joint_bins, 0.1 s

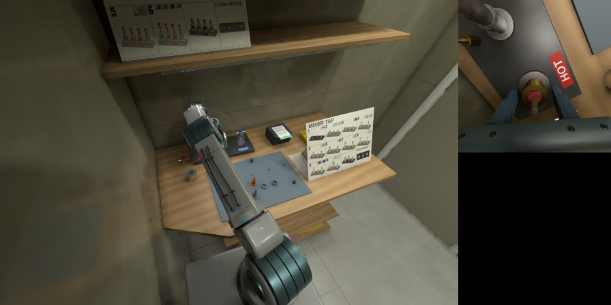R joints -16 68 -25 52 26 65 107, 747 64 81, 0 0 -100, -92 39 0, 54. Torso joints 609. Base. Head -17 46. Camera 1 127 772, 67 -20 -72, -29 -96 0

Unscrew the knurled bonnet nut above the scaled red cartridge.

127 129 125 126 131 130 148 125 128 128 128 128 128 128
